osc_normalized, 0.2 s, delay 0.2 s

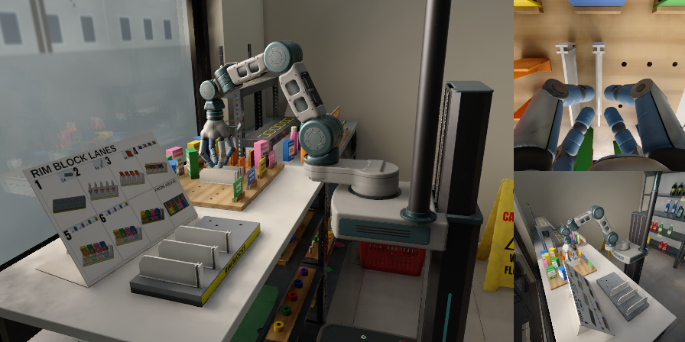R 615 -75 972, 1 0 -100, 72 69 1, 26, tips 0 -22 158, 23 0 157, 0 23 158, -23 0 158. Base. Camera 5 1202 1395, 32 -89 -31, -94 -33 -4

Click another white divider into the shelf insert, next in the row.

[0.004, 0.002, -0.099, -0.003, 0.006, 0.000, 0.67, 0.000, 0.000, 0.000, 0.000, 0.000, 0.000, 0.000, 0.000, 0.000, 0.000, 0.000, 0.000, 0.000, 0.000, 0.000]
